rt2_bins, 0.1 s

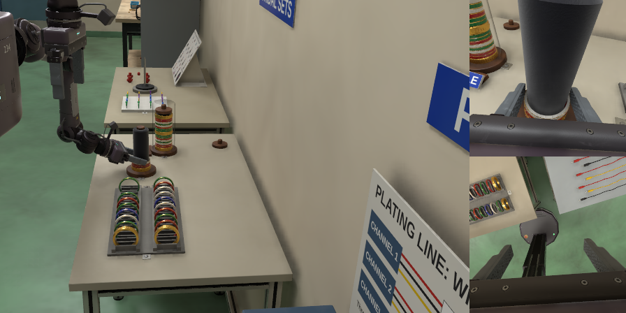R 348 -141 548, 0 0 -100, 0 -100 0, 110. L 312 647 50, 82 41 -41, 45 -90 0, 68. Base. Camera 736 -1193 858, -4 92 -39, 100 6 5

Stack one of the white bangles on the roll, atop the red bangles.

0 128 128 128 128 128 128 0 128 128 128 128 128 128 56 128 128 128
